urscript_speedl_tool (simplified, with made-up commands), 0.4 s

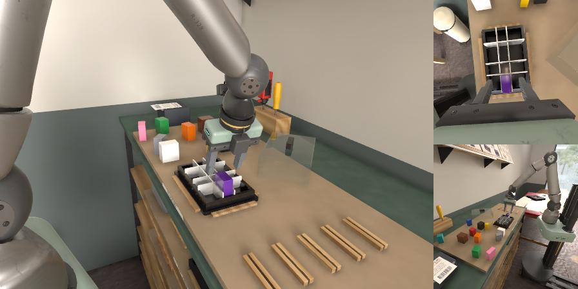R 20 294 574, -15 94 31, 91 1 42, 58. Base. Camera 401, 1 39 92, 100 -1 0

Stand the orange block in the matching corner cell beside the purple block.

speedl(in_tool([0.172, 0.025, 0.050, -0.03, -0.17, 0.62]), a=5)
rq_move(121)
set_base([0.000, 0.000, 0.000])
